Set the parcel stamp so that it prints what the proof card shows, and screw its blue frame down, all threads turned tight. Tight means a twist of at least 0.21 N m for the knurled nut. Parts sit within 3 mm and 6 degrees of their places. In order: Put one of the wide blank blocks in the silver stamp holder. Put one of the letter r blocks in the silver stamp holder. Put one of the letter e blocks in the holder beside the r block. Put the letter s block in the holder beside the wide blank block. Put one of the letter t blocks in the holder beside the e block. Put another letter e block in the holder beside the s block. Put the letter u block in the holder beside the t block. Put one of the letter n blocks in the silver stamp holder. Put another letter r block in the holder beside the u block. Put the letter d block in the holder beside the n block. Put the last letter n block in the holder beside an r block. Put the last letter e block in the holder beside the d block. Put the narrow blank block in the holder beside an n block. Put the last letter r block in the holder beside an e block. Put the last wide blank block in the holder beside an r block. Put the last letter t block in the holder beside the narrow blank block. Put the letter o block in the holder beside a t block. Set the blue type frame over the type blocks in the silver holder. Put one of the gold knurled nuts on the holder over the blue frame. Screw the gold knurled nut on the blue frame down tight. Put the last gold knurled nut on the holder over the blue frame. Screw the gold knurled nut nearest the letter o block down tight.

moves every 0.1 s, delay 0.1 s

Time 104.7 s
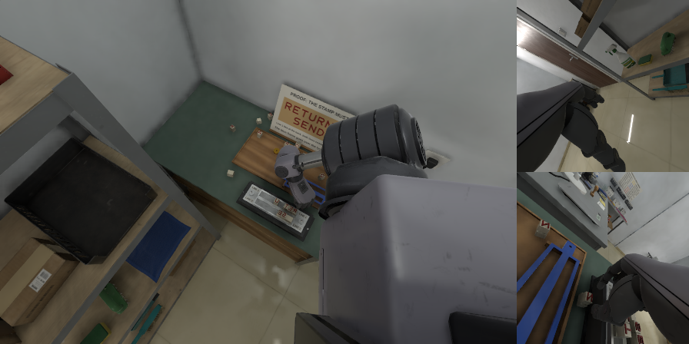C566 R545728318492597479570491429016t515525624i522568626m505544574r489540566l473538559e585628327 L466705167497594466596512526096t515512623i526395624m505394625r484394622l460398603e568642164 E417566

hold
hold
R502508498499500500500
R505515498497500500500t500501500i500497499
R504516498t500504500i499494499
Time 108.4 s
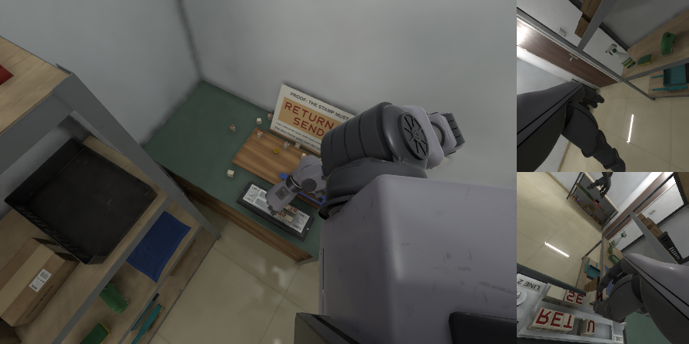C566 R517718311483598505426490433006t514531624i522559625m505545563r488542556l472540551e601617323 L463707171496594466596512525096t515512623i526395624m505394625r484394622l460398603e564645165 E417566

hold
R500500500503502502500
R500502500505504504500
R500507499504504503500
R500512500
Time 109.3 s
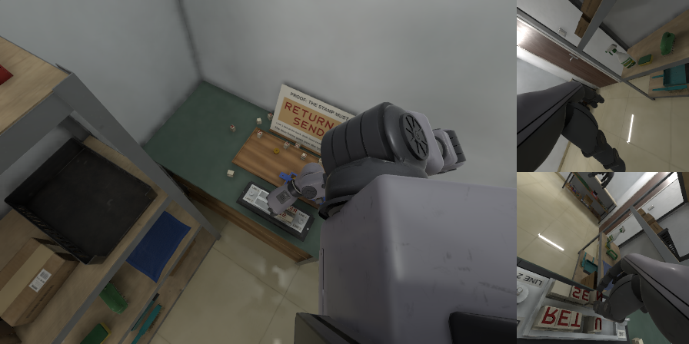C566 R517723311480597511423491436006t514531624i522559625m505545563r488542556l472540551e602621315 L463707171496594466596512525096t515512623i526395624m505394625r484394622l460398603e564645165 E417566

R501506499
R501505498
hold
hold
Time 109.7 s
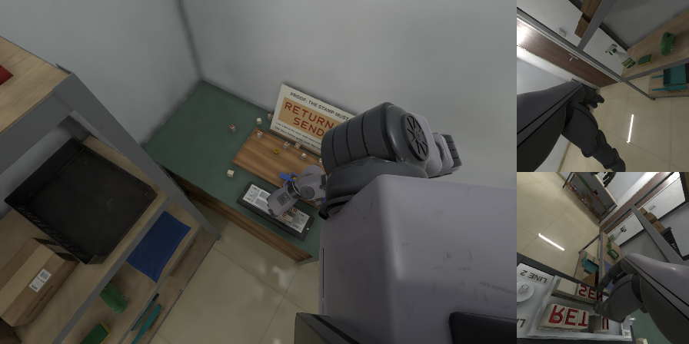C566 R518726310480597512423492436006t514531624i522559625m505545563r488542556l472540551e601623313 L463707171496594466596512525096t515512623i526395624m505394625r484394622l460398603e564645165 E417566

hold
Rt502507498i499494498
R500500498t500501500i500500501
Rt500499500i500501500
hold
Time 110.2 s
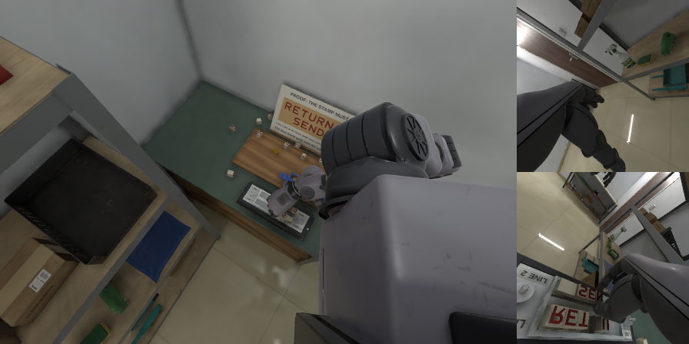C566 R518726310480597511423492436008t513530624i522560626m505545563r488542556l472540551e601623313 L463708171496594466596512525096t515512623i526395624m505394625r484394622l460398603e564645165 E417566

Rt501500500i500501499
Rt501500500i500502500
Rt501499500i500502500
R499498500
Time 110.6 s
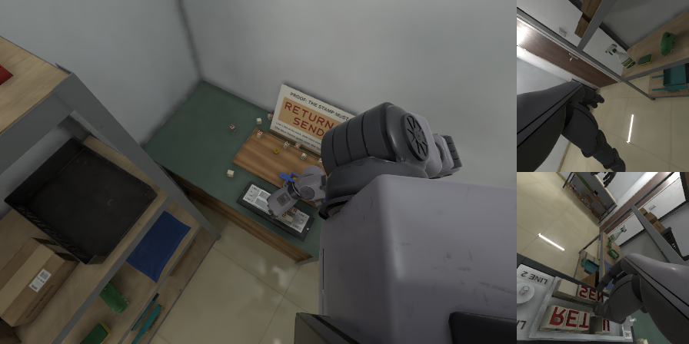C566 R518726310480597511423492436010t514529624i522561625m505545563r488542556l472540551e601623313 L463707171496594466596512525096t515512623i526395624m505394625r484394622l460398603e564645165 E417566

R498491501500501500500t501495499i500505500m500500502r500499502l500499501
R497485502500505500500t501496500m500499506r500499505l500499504
R490485505499513499500t501497500i501505500r500498507l501498505
R482487507499521499500m500500506r500498506l500498505
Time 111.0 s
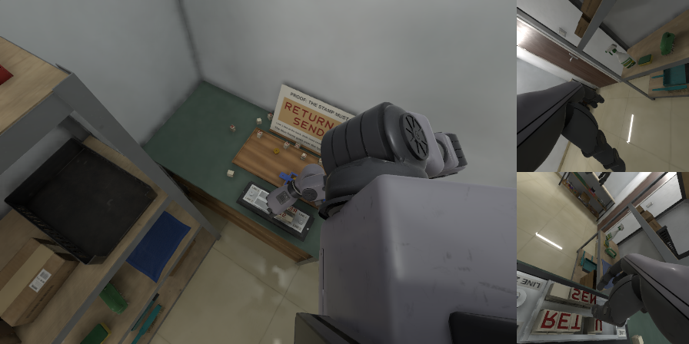C566 R517722311481597512420492441016t515525624i522566625m505544566r488541559l473539553e602621313 L463707171497594466596512525096t515512623i526395624m505394625r484394622l460398603e564645165 E417566

R474489508499528499500m500500506r500499505l500499505
R472491509499533499500r500500504
R469491511498535500500
R469491511498535500500
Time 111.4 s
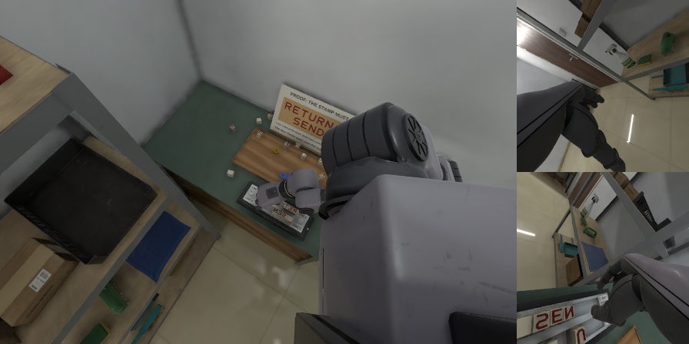C566 R506717315489598516402493479017t515524624i522568625m505544573r489540565l473537559e601627300 L463707171496594466596512525096t515512623i526395624m505394625r484394622l460398603e564645165 E417566

R470491511499535500500m500500501
R471492511499534500500
R474493512498534500500
R477493515498534501500
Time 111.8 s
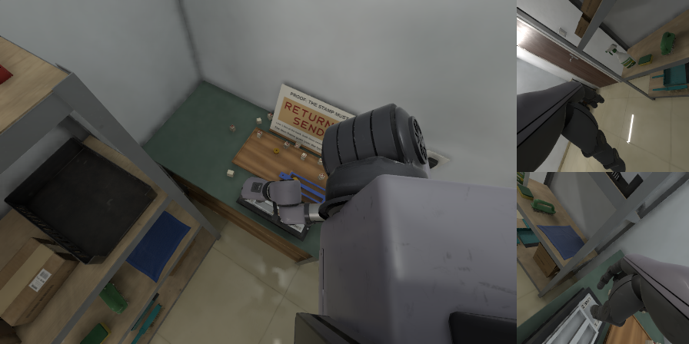C566 R495711317498599516404493528017t515524624i522568625m505544574r489540566l473537559e593634286 L466705167497594466596513526096t515512623i526395624m505394625r484394622l460398603e568642164 E417566

R480494516499534501500
R484495518499534501500
R489497521499534501500
R495498524499534501500
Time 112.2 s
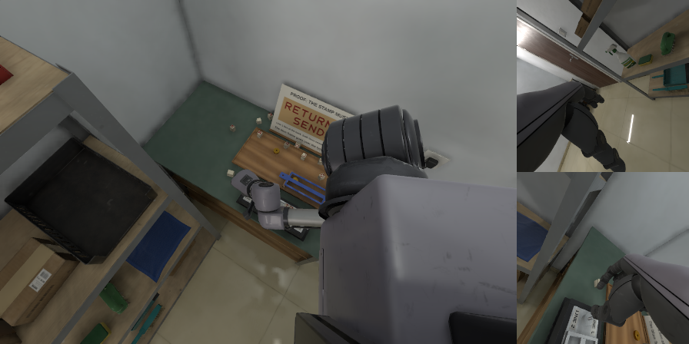C566 R487709324503599512430493571017t515524624i522568625m505544574r489540566l473537559e581642282 L466705167497594466596513526096t515512623i526395624m505394625r484394622l460398603e568642164 E417566

R503500527499535501500
R511503530499534501500
R521507536499534502500
R530509540499534502500
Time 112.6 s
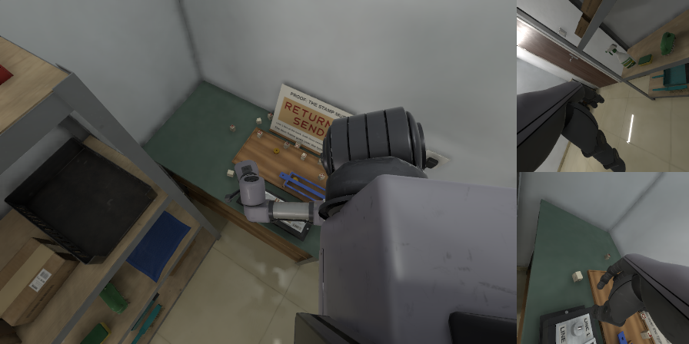C566 R490709336505600508474494596017t515524624i522568625m505544574r489540566l473537559e572647288 L466705167497594466596512526096t515512623i526395624m505394625r484394622l460398603e568642164 E417566

R537510543499534501500
R539511543500534501500
R540512544500534501500
R541511544500534501500
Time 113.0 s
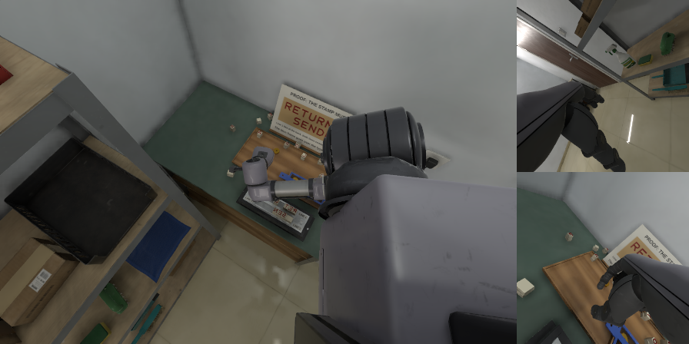C566 R507717359505600504532495595017t515524624i522568625m505544574r489540566l473537559e572646311 L463707171496594467596512525096t515512623i526395624m505394625r484394622l460398603e564645165 E417566

R541511544500534502500
R540511544501534502500
R540511544501534501500
R537510541501532501500
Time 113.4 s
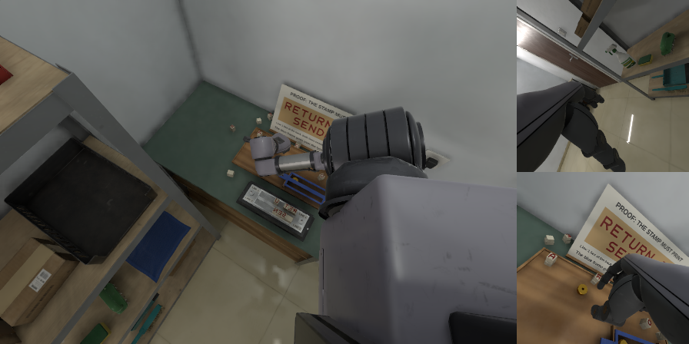C566 R523721376503600503570496571017t515524624i522568625m505544574r489540566l473537559e572640325 L463707171496594467596512525096t515512623i526395624m505394625r484394622l460398603e564645165 E417566

R529512532501526501500
R521514522501518500500
R511514512501510500500
R504512504
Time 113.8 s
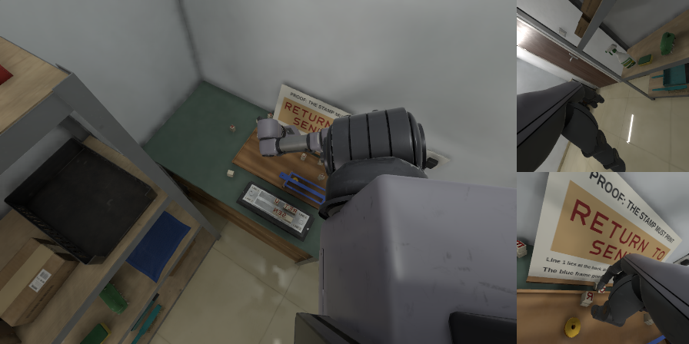C566 R534727388503600503590496543017t515524624i522568625m505544574r489540566l473537559e567635336 L463707171496594466596512525096t515512623i526395624m505394625r484394622l460398603e564645165 E417566

R501507500500500499500
hold
hold
hold
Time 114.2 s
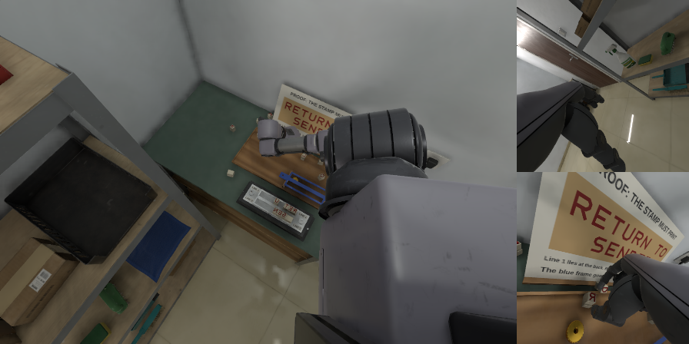C566 R534727387504600503590495544017t515524624i522568625m505544574r489540566l473537559e565635333 L466705167497594466596512526096t515512623i526395624m505394625r484394622l460398603e568642164 E417566

hold
hold
R502507502
R504514504500499500500t500501500
R503516503t500504500i500497500
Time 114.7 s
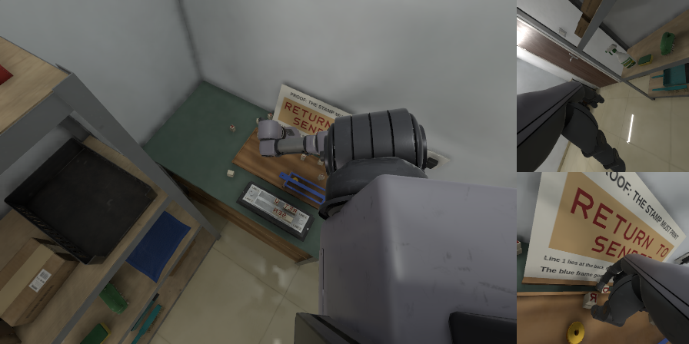C566 R535731389504600503590495542017t515524624i522568625m505544574r489540566l473537559e564638334 L463707171496594466596512525096t515512623i526395624m505394625r484394622l460398603e564645165 E417566

R501513501
R500507500t500504500
Rt500504500i500497500
Rt500504500
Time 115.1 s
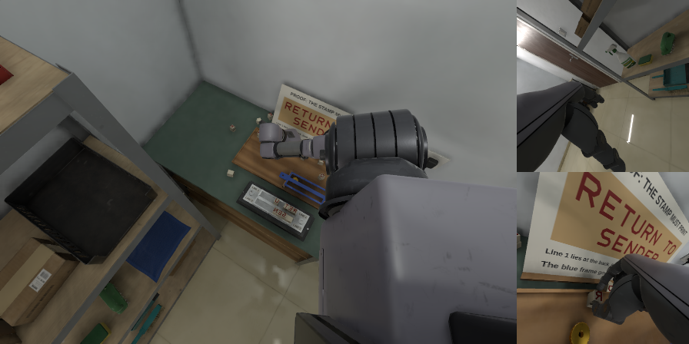C566 R535733388504600503589495545011t515528624i522565625m505544574r489540566l473537559e560638330 L466705167497594466596512526096t515512623i526395624m505394625r484394622l460398603e568642164 E417566

R500500500i500497500
Rt500503500i500497500
Rt500504500i500497500
R500499500t500503499
R500492500t501508497i500493497m500500497r500500498l500500499
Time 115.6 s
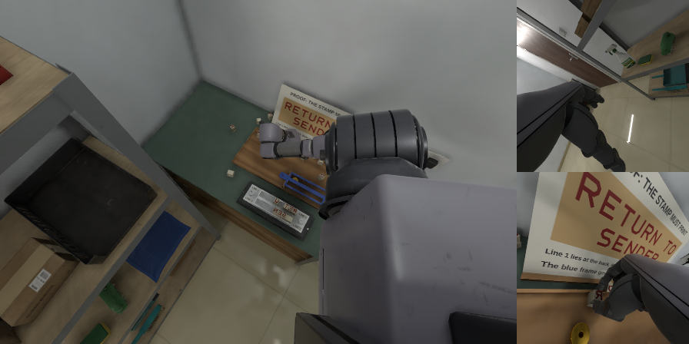C566 R536736390504600503590495543006t515532625i522563626m505544574r489540566l473537559e560641332 L463707171496594466596512525096t515512623i526395624m505394625r484394622l460398603e564645165 E417566

R500484499t501513495i499488495r500500497l500500497
R499473495500499500500i499488495m500500497
R496467486500498500500i499488496m500500497r500500497
R492473471500496500500t503512497m500500497r500500497l500500498
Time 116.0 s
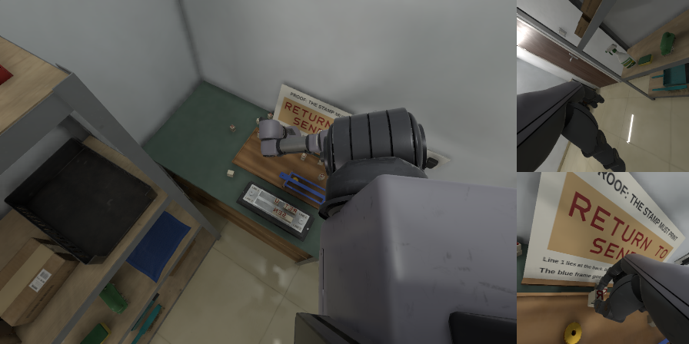C566 R535727388503600504590495544004t514534623i522562625m505544571r489540563l473538556e566637335 L463707171496594466596512525096t515512623i526395624m505394625r484394622l460398603e564645165 E417566

R488481456499495500500m500500497l500500498
R486489447499494500500m500500497r500500497l500500498
R484493444500494500500m500500497l500501498
R484495443500494500500m500500497r500501497l500501498
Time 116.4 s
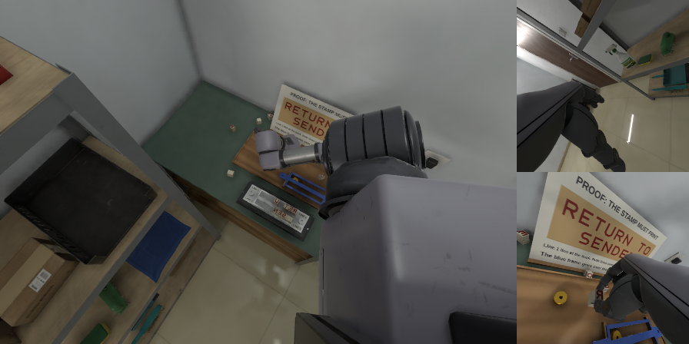C566 R530719370503600504586495551004t514534624i522562625m505544567r489540560l473538554e575635330 L463707171497594466596512525096t515512623i526395624m505394625r484394622l460398603e564645165 E417566

R483495442499494500500
R483496443499493500500m500500497r500501498l500501498
R483496444500493500500
R484495444500494500500
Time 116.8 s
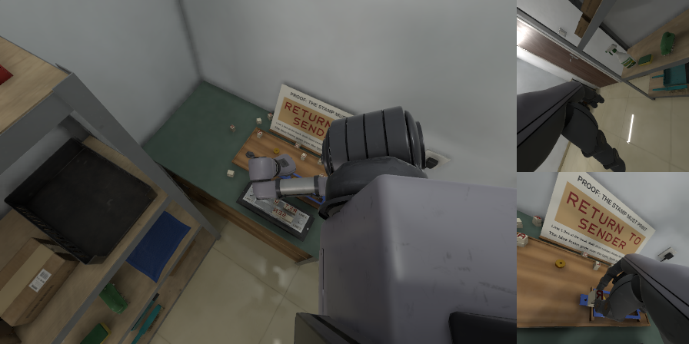C566 R523717346503600503581496559004t514534624i522562625m505544564r488541557l473539552e575645308 L463707171496594466596513525096t515512623i526395624m505394625r484394622l460398603e564645165 E417566

R484495446500494500500t503512496m500501499r500501499l500501499
R487498456500495500500
R490501467500496500500
R495505481
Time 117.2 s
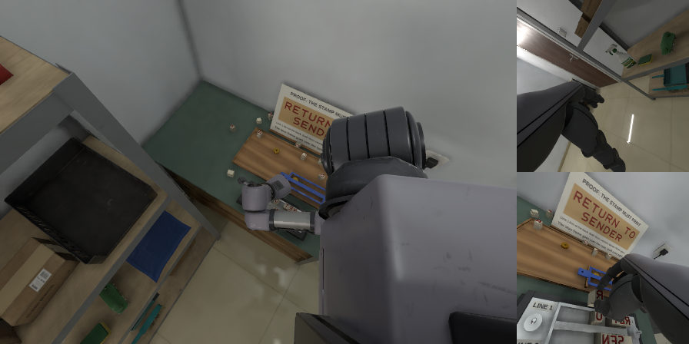C566 R517713321503600504574495567005t514534624i522562625m505545562r488542556l472540551e572647277 L466705167497594466596513526096t515512623i526395624m505394625r484394622l460398603e568642164 E417566

R498508493500499500500
R499506499
R500502500
hold
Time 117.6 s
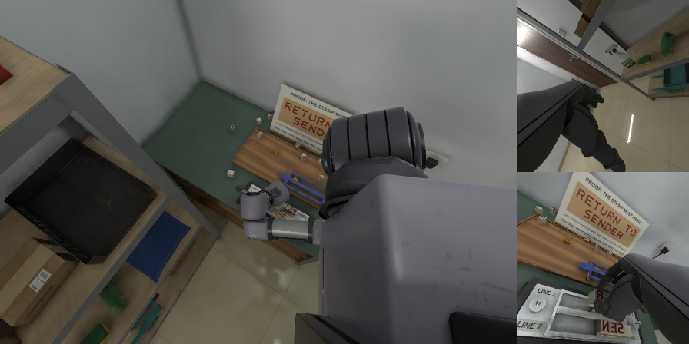C566 R516718322503600504575495566005t514534624i522562625m505545562r488542556l472540551e569649276 L463707171496594466596512525096t515512623i526395624m505394625r484394622l460398603e564645165 E417566

hold
hold
R500506499500502501500
R501512499501503501500
R501514499501503500500t504511497r500501500
